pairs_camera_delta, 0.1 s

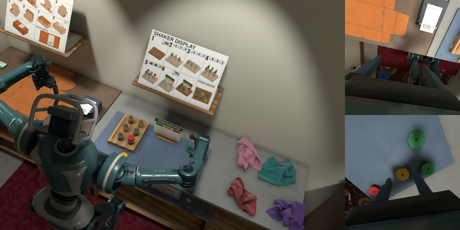R 136 263 1768, -13 63 77, 69 -50 52, 58. L -677 -124 1643, -12 63 77, 91 37 -16, 110. Base. Camera 1566, 12 -63 -77

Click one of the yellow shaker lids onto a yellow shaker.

R: position x=-1 y=+4 z=+5 | L: position x=+0 y=+0 z=+0 | base forward=+0 left=+0 turn_left=+0.0
